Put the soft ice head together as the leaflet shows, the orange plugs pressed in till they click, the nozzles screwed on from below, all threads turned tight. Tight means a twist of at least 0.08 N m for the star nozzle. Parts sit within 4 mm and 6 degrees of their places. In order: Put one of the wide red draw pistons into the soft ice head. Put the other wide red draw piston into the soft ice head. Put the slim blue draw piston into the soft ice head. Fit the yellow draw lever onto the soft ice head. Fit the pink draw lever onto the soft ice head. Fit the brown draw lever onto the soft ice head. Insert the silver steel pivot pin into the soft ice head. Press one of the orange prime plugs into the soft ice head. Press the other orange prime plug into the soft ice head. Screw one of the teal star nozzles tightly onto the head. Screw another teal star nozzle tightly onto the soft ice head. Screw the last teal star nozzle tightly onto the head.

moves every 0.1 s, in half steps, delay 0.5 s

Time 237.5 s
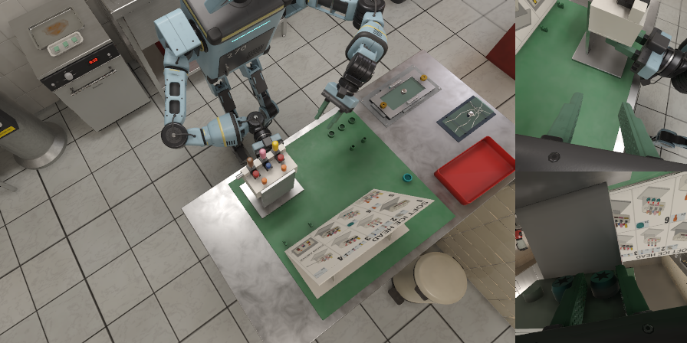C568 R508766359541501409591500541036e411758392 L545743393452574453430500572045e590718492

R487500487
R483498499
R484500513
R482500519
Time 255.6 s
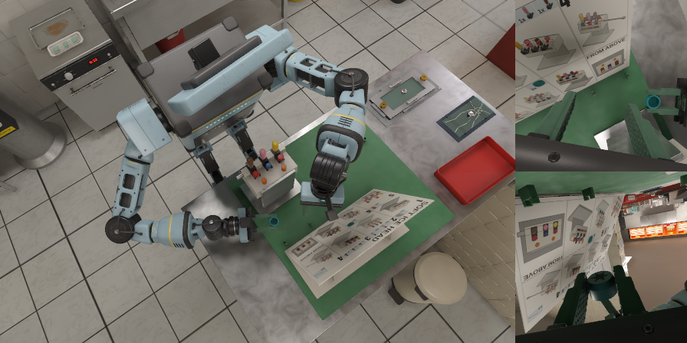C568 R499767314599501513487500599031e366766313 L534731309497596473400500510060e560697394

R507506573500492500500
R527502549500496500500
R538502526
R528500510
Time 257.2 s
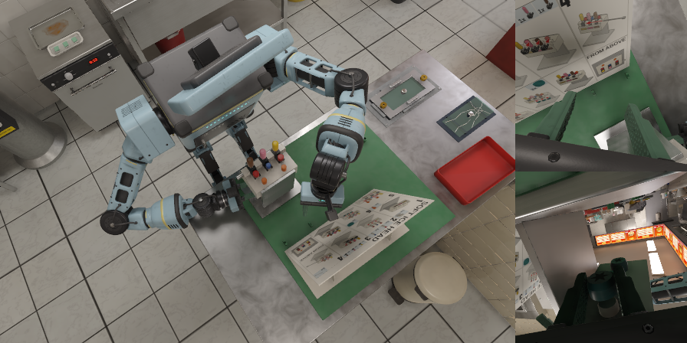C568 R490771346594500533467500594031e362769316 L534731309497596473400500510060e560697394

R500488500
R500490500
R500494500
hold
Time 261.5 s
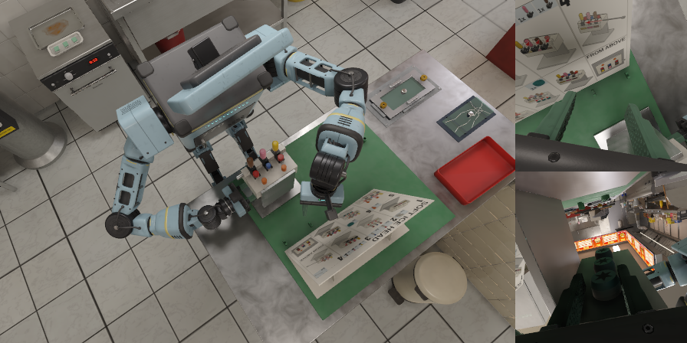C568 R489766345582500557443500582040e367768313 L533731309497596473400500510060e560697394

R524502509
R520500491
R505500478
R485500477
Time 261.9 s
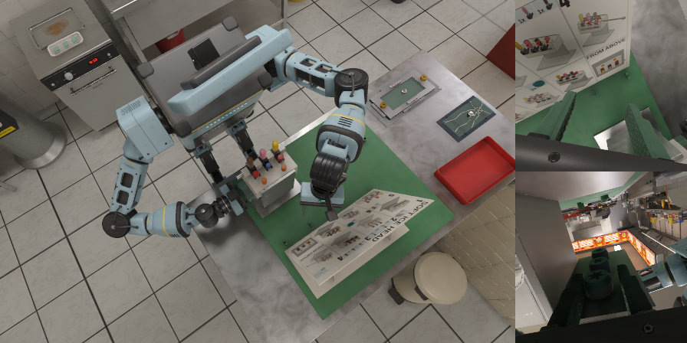C568 R490766348583500556444500583040e369768313 L534731308497596473400500510060e560697394

R475500474
R475500474
R478500489
R480502509e477488502
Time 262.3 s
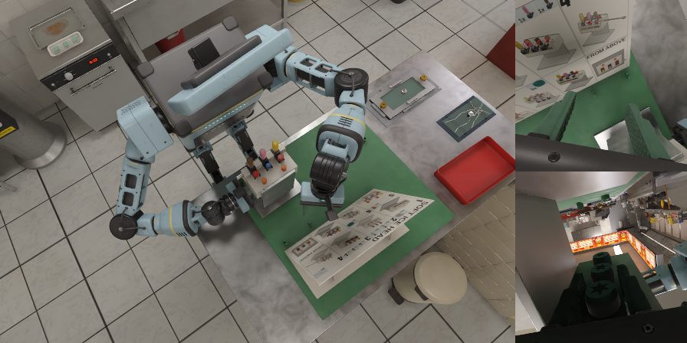C568 R495766349582500557443500582040e373769312 L534731309497596473400500509060e560697394

R495502522e494492498
R515500523
R525500526
R526500525
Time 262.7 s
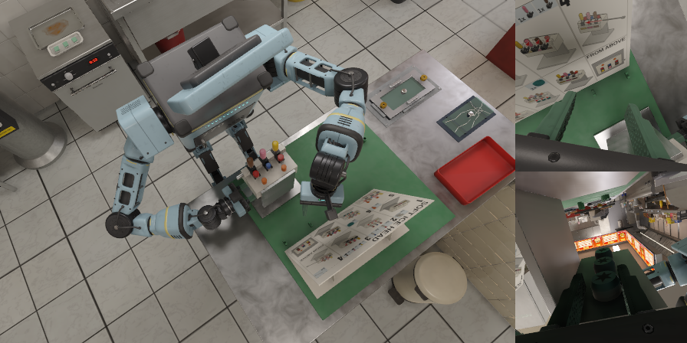C568 R489766346582500557443500582040e367768313 L533731309497596473400500510060e560697394

R524500509
R520500488
R506500477
R487500479
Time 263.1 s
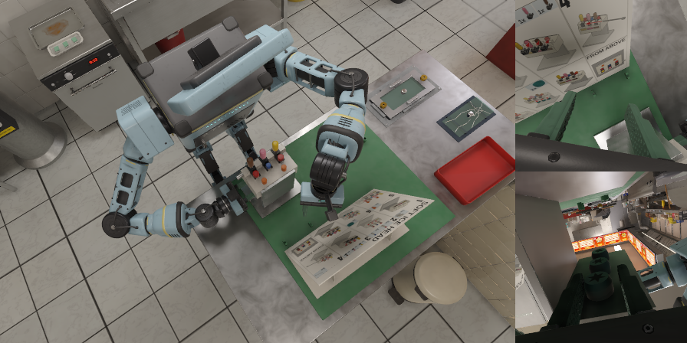C568 R490766348583500556444500583040e369768312 L534731308497596473400500510060e560697394

R476500472
R475500471
R485500487
R496500505500502500486
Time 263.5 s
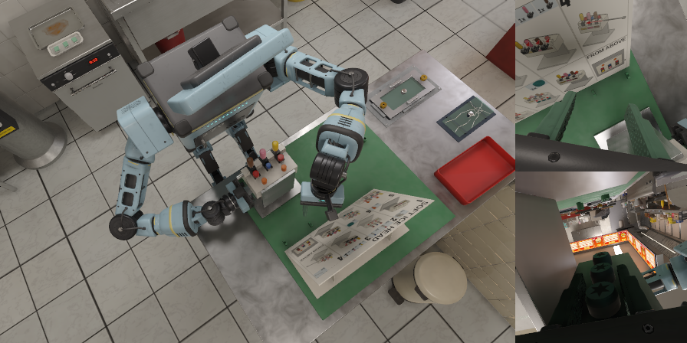C568 R495766349582500557443500582040e373769311 L534731309497596473400500509060e560697394

R502500510
hold
hold
R503502503500500500493
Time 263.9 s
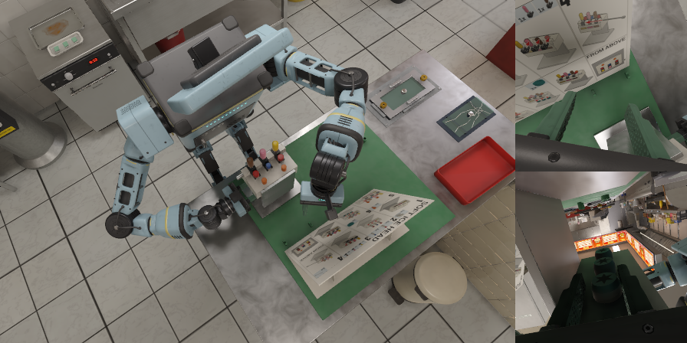C568 R490766346582500557443500582040e368768313 L534731309497596473400500510060e560697394

R505502504500488500504
R503502505500472500500
R503502505500466500500
R502502507499466502500
R502502504499470502500
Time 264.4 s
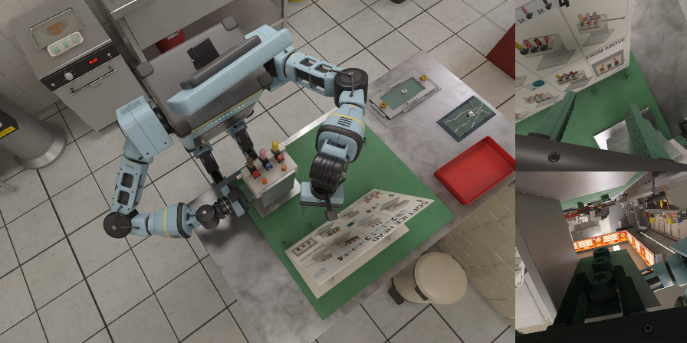C568 R489766347582500557443500582031e368768313 L533731309497596473400500510060e560697394

R502502504500474500500
R500502503500482500500
hold
hold
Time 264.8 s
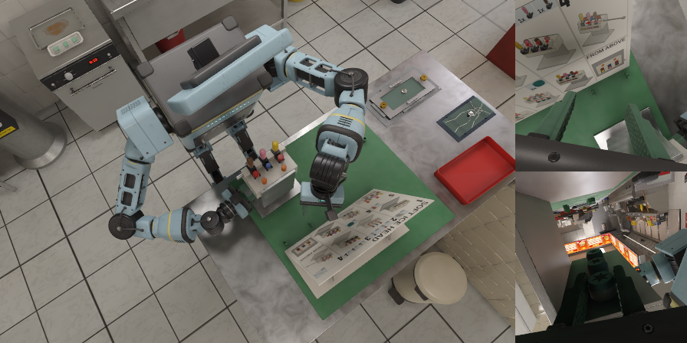C568 R489766347570500571429500570032e375769311 L534731309497596473400500509060e560697394

R502502501500500500510
R502502501500500500509
hold
R500498500
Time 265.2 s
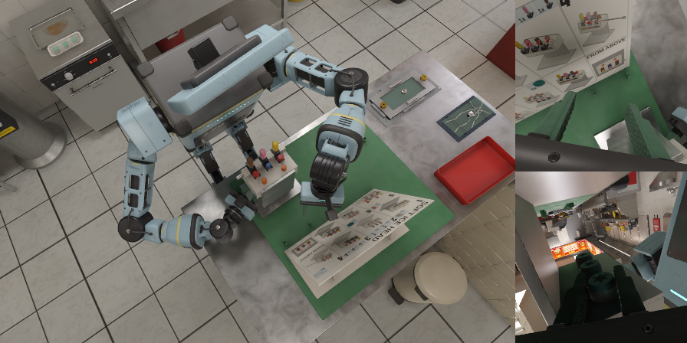C568 R489766348558500581419500558031e381770310 L534731309497596473400500509060e560697394

hold
hold
hold
R487500481
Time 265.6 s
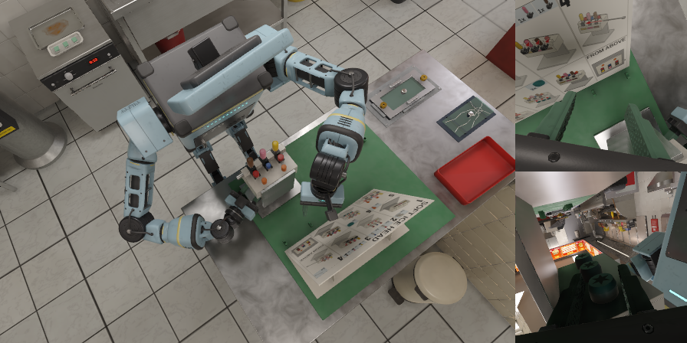C568 R489766348558500581419500558040e381770310 L534731309497596473400500510060e560697394

R474500463
R467500455
R467496455e474480494
R464486452
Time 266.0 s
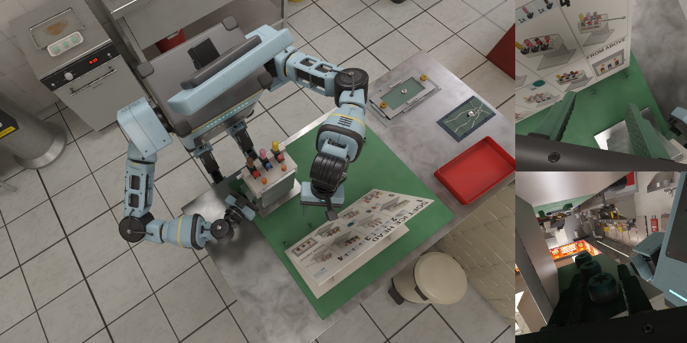C568 R489766348558500581419500558040e381770310 L534731309497596473400500510060e560697394

R463476448
R464472449
R467476455
R484488476
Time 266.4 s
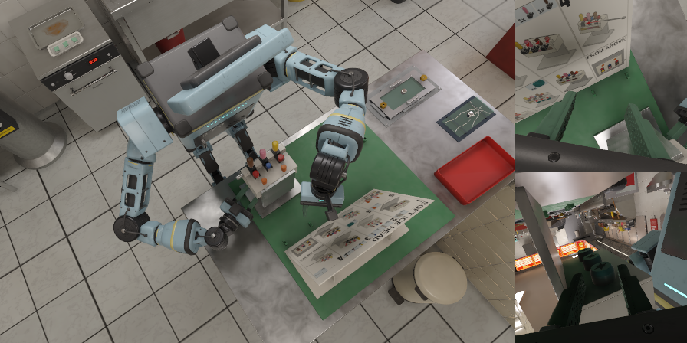C568 R483765339558500581419500558040e376767309 L534731309497596473400500510060e560697394

R496496492
hold
hold
hold
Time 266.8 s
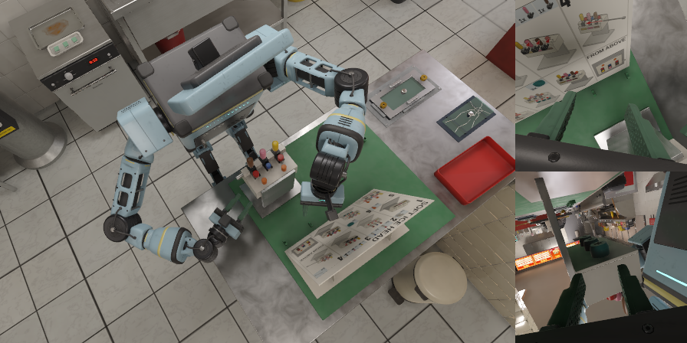C568 R475760329558500581419500558040e371762308 L533731309497596473400500510060e560697394

hold
hold
hold
hold
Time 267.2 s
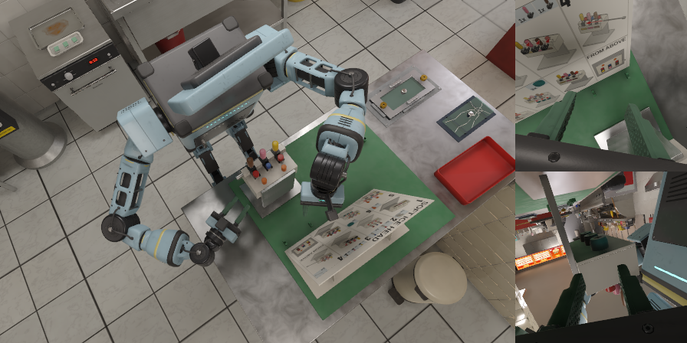C568 R475759328558500581419500558040e370762308 L534731309497596473400500509060e560697394

hold
hold
hold
hold
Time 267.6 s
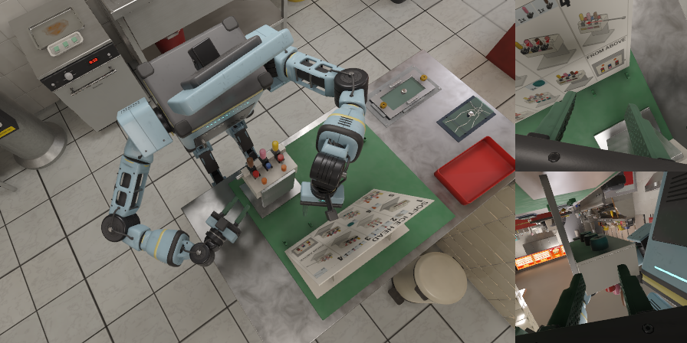C568 R475759328558500581419500558040e370762308 L534731309497596473400500510060e560697394

hold
hold
hold
hold
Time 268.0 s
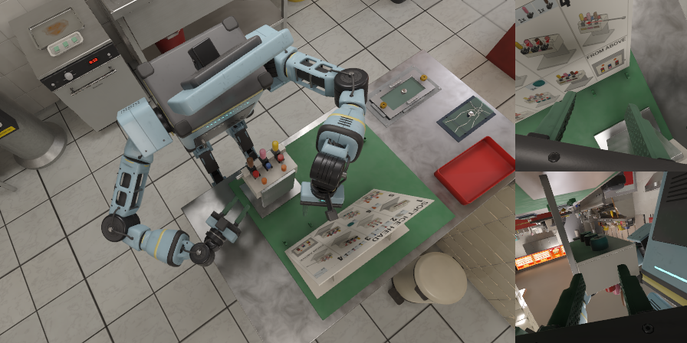C568 R475760328558500581419500558040e370762308 L534731309497596473400500510060e560697394

done
